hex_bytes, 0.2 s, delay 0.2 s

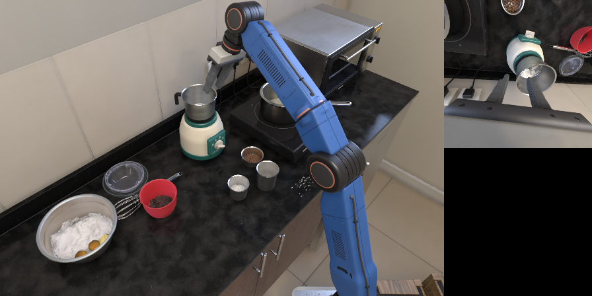R -33 647 942, -35 93 10, -67 -18 -72, 50. Camera 907, 0 71 70, 100 0 0

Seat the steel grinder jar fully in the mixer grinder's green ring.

8FE81E6D37FF7EE7FD9B5
